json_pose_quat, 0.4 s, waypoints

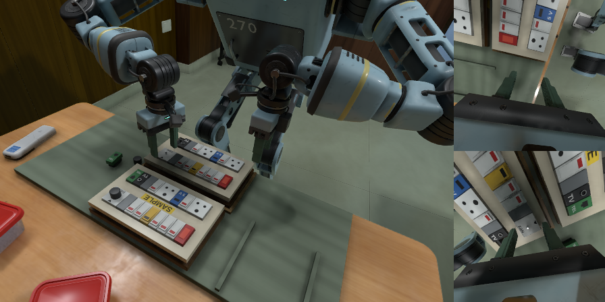R 455 -94 86, 0 0 -100, 96 -26 0, 52. L 388 153 145, 0 0 -100, -100 0 0, 52. Base. Camera 869 272 519, -72 -31 -62, -47 88 9
{"right": {"position": [0.455, -0.094, 0.086], "rotation": [0.001, 0.795, 0.606, 0.001], "gripper": 0.052}, "left": {"position": [0.388, 0.153, 0.145], "rotation": [0.001, 0.706, -0.708, -0.001], "gripper": 0.052}, "base": [0.000, 0.000, 0.000]}

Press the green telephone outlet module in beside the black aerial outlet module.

{"right": {"position": [0.471, -0.124, 0.103], "rotation": [-0.002, 0.964, 0.266, 0.001]}, "left": {"position": [0.389, 0.153, 0.144], "rotation": [0.002, 0.706, -0.708, 0.002]}}
